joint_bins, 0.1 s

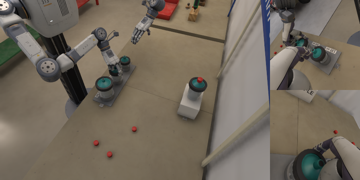R joints 59 7 -85 104 22 -104 96, 465 68 1012, 1 0 -100, 98 -18 1, 78, tips 13 0 124, 24 94 128, 6 93 125, -10 42 56, -22 42 51. L joints 79 72 -86 96 123 -78 -85, 448 330 1095, 0 0 -100, 22 98 0, 96, tips 15 20 118, 21 -114 120, 4 -115 121, -12 -115 117, -28 -112 97. Torso joints 849. Base. Camera 1038 -412 1731, -41 47 -78, 76 65 -1

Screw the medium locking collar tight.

129 128 129 130 129 126 128 175 126 110 128 129 134 127 128 137 129 128 128 128 128 128 128 128 129 128 129 128 128 129 254 128 128 128 128 128 128 128 128 128 128 128 128 128 128 128 128 128 128 128
